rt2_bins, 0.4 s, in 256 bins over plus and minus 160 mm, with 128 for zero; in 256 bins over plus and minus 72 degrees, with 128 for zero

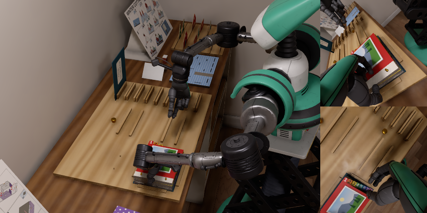R 388 183 956, -16 69 -71, 18 -68 -71, 14, tips 15 32 125, 23 61 125, 6 62 125, -10 40 66, -22 39 59. L 324 418 854, 7 2 -100, -23 97 1, 16, tips 18 -25 107, 18 -68 108, 7 -44 65, -10 -42 58, -22 -41 52. Base. Camera -207 1284 1923, 41 -69 -60, -86 -51 0

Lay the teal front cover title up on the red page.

0 128 128 128 128 128 128 216 128 128 128 128 128 128 128 128 128 128 128 128 128 128 128 128 128 138 128 128 128 206 128 128 128 128 128 128 127 128 132 128 128 131 129 129 131 128 128 128
